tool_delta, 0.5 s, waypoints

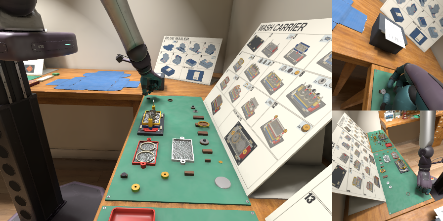R -73 282 830, 0 100 -1, 42 1 91, 5, tips 17 33 107, 18 61 108, 6 43 74, -10 40 66, -22 39 60. Base. Camera 1186, 1 39 92, 100 -3 0

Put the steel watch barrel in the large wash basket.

R502503518499500499501t500500500i500500500m500500500l500500500 B500500500
